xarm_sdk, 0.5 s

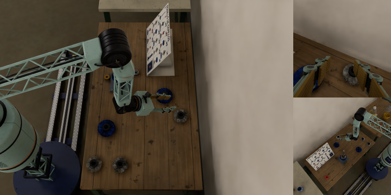R 283 -873 137, 30 -78 -55, -93 -36 0, 68. Base. Camera -522 -760 1712, 47 1 -88, 1 -100 -1
arm.set_servo_cartesian([283.3, -872.9, 137.1, 179.8, -56.8, -69.0])
arm.set_gripper_position(327)
base.move(0.0, 0.0, 0.0)

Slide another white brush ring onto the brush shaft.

arm.set_servo_cartesian([249.4, -943.0, 110.9, 180.0, -56.8, -70.8])
base.move(0.0, 0.1, 0.0)
